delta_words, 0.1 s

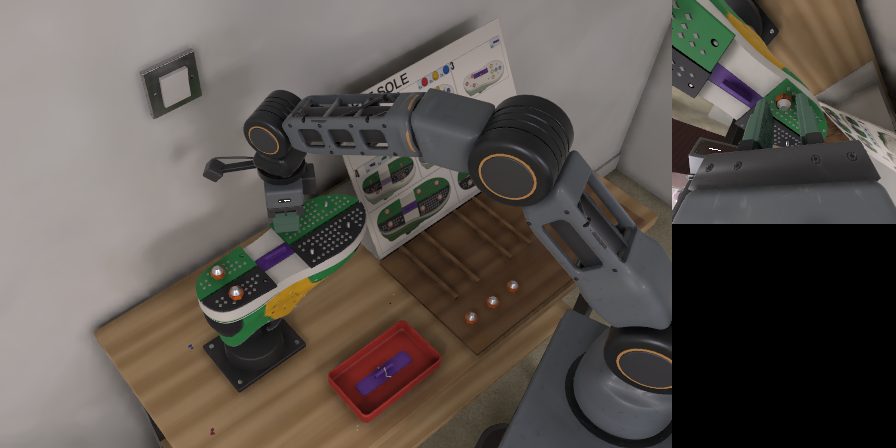R -86 879 753, 0 100 0, -12 0 99, 30. Camera 1118, -1 77 64, 100 1 0

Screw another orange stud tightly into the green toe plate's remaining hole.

R right 28 up 18 near 10 ccw 19
